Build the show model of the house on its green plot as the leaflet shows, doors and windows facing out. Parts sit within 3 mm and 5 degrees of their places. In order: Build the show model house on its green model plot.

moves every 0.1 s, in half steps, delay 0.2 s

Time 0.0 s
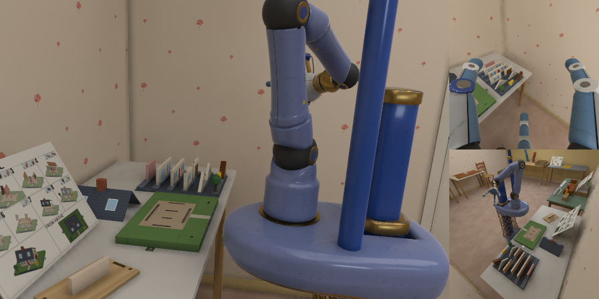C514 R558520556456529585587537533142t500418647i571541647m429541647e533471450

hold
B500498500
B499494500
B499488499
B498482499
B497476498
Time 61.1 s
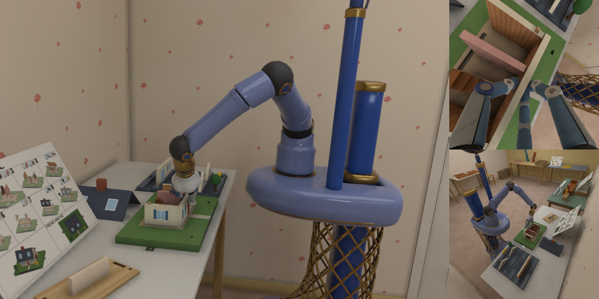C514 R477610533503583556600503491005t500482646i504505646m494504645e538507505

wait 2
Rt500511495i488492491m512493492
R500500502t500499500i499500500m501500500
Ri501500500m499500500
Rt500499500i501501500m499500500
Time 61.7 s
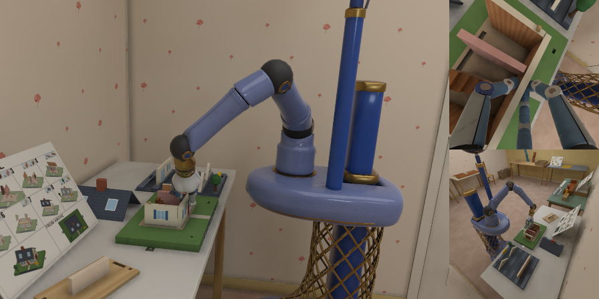C514 R477610533503584555600503491006t500482646i505505646m494505645e538506506

Rt500499499i501501499m499501499
R502500500t500498499i502501499m498501499
Rt500491500i511505500m489505500
Ri513506500m489505501
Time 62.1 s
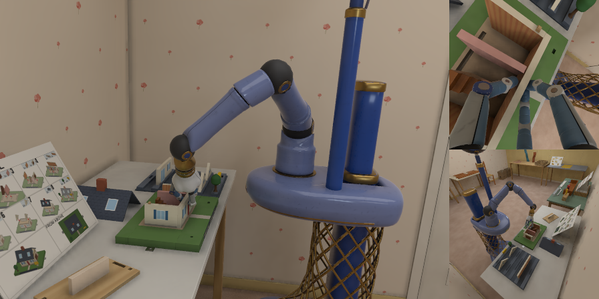C514 R477610533503584555600503490011t500479646i507506646m492506645e538506506

Rt500498501i509503501m493503502
R500486500t500497500i509504501m493504501
R500468500t500495500i508504501m492504501
R499446504499504504500t500496500
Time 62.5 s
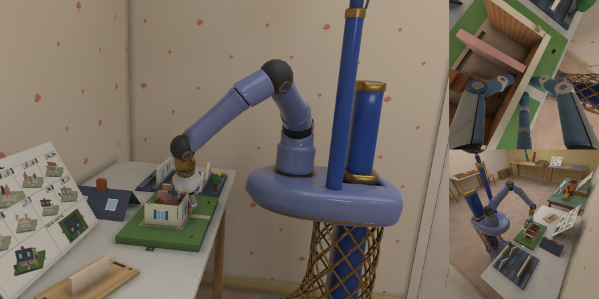C514 R477609533503584555600503491030t500473647i518511646m482511646e539505506

R496428507500510508500t500499500
R495424513500518515500t500502500
R496432517501524519500t500502500
R493444521500528523500
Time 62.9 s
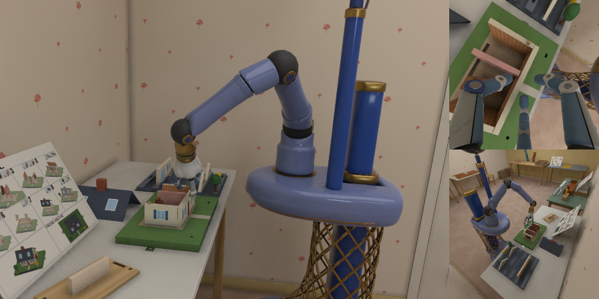C514 R477595535501584554598509483043t500470647i525515647m475514647e543498510

R493458521500530523500
R493470521500532523500
R493474521500530523500
R493478521500530523500
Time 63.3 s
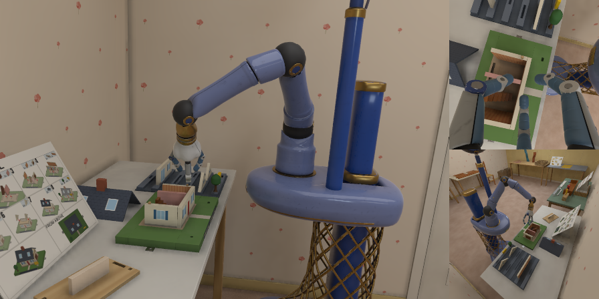C514 R475585539499585553589525462042t500471647i525515647m475514647e548494512

R495482521498530522500
R493486521498530522500
R493486521498530522500
R493488521498530522500
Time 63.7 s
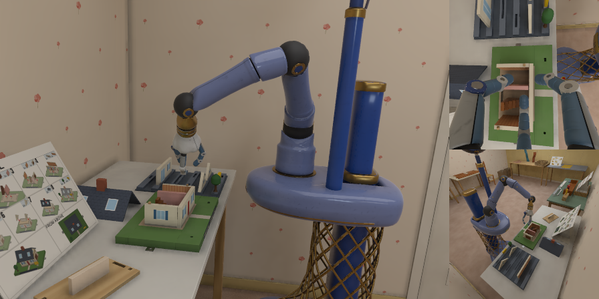C514 R474581544496585553572539443042t500471647i525515647m475514647e550493512

R495490521498530522500
R495492521496530522500
R492494523496530522500
R492494523496530522500
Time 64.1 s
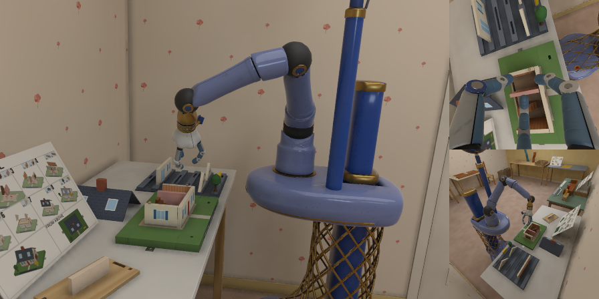C514 R472579548493585552550548428042t500471647i525515647m475514647e551494511

R493496521496530522500
R493496521496530522500
R493496521495530521500
R495498521495532521500
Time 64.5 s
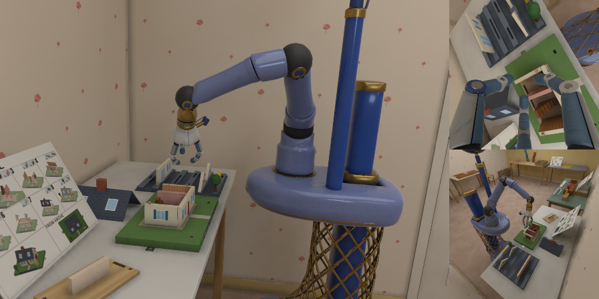C514 R470578553491585551524552418042t500471647i525515647m475514647e551495509

R495498521495532521500
R493498521495530521500
R493500521495530519500
R493502521495532519500
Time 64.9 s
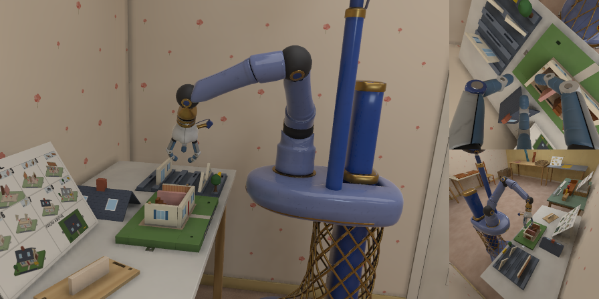C514 R469578557489586550495549413042t500471647i525515647m475514647e550496508

R493500521495532521500
R495500521493530521500
R494500523493530519500
R492502523493532519500
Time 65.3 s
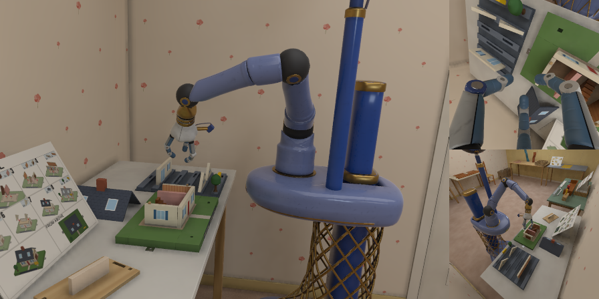C514 R467578562487587548467542416042t500471647i525515647m475514647e549499507

R493504521493532519500
R495504521493532519500
R493502521493532519500
R493502521493532519500e487514495
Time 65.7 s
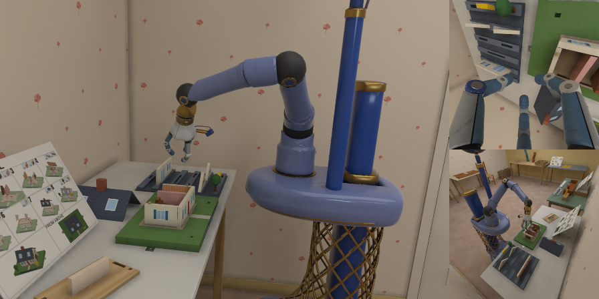C514 R466579567486587547442532425042t500471647i525515647m475514647e546501506

R493504521491532518500e487514495
R492504523491532518500
R492504523491532518500
R495504521491532518500
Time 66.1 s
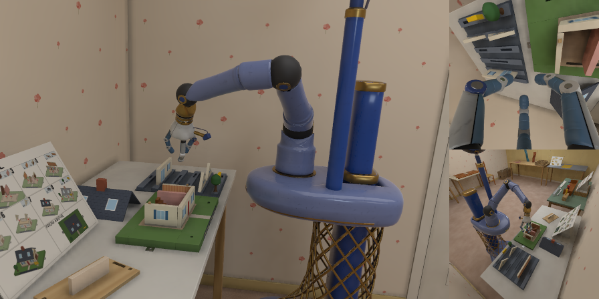C514 R464580571485588545422518440042t500471647i525515647m475514647e543504505

R495506521492532516500
R493506521492532516500
R492506523492532516500
R495504521492532516500
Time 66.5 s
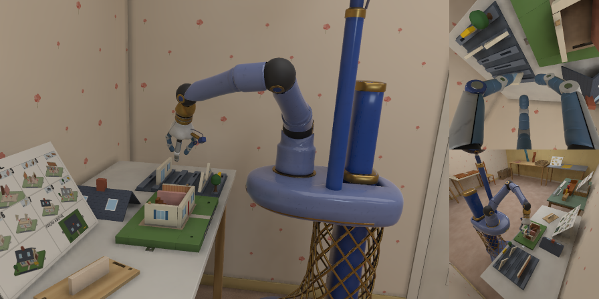C514 R463581576484589543408503460042t500471647i525515647m475514647e539505506

R495506521492532516500
R493506521492532516500
R492506523490534516500e479514503
R493506521490534516500
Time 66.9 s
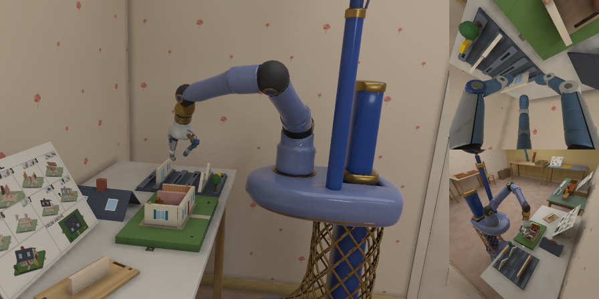C514 R461582580484590541402489484042t500471647i525515647m475514647e535507507

R493508521490532516500
R493508521490532516500
R494506523490534514500
R493506521491534512500
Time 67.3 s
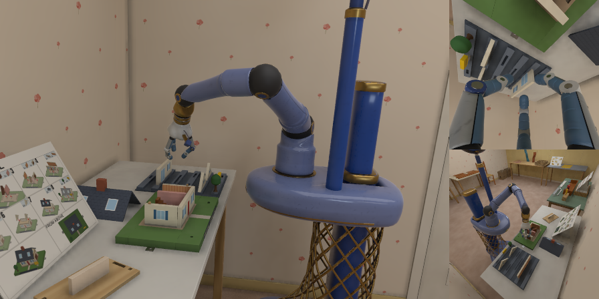C514 R459584585483591539403477511042t500471647i525515647m475514647e530510508

R493508521490534514500
R492508523490532514500
R495506521490532514500
R493506521490534514500
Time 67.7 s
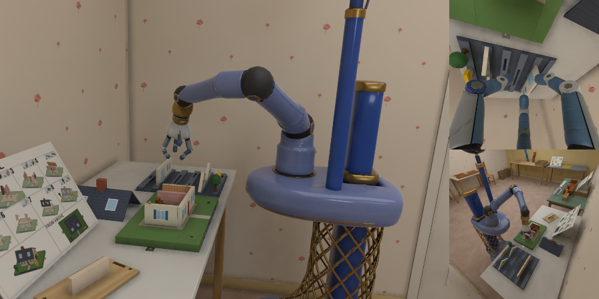C514 R458586590483592536412470536042t500471647i525515647m475514647e525512510

R493506521491534512500e475516510
R492508523489534512500e474516512
R492508523489534512500
R495508521491534512500
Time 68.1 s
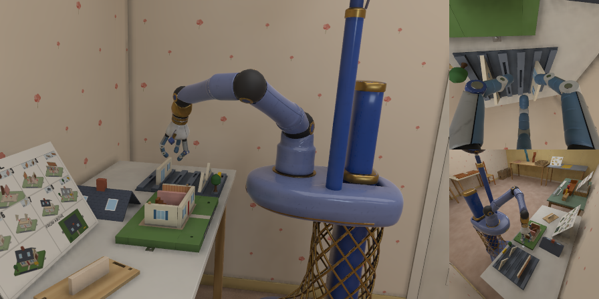C514 R456587594484593533428466560042t500471647i525515647m475514647e519515513

R493506521491534512500
R493506521489534510500
R492508523489536510500
R492508523489536510500
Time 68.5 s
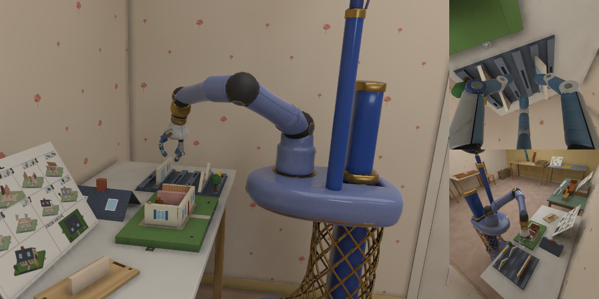C514 R455589599484594530449466579042t500471647i525515647m475514647e515516517

R493506521489534510500
R494506523491534510500
R494508523491536510500
R493508521490536508500
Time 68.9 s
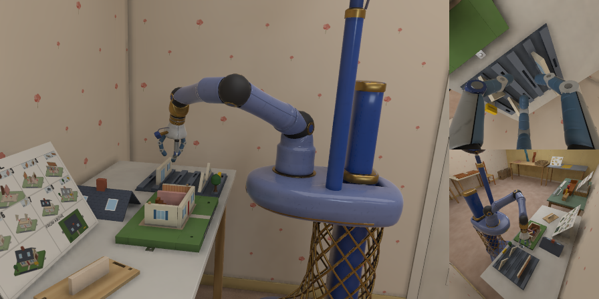C514 R453591604485595527475469592042t500471647i525515647m475514647e510518521

R493506521490534508500
R492506523490534508500
R493506521490534508500e478516521
R493508521490536506500
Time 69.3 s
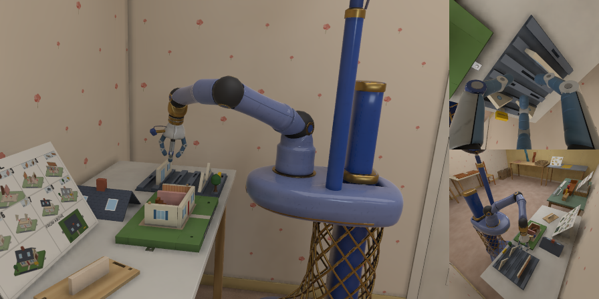C514 R452593608486596524502476597042t500471647i525515647m475514647e505520526

R493508521490536506500
R496504515495524505500
R499502506497510503500
hold
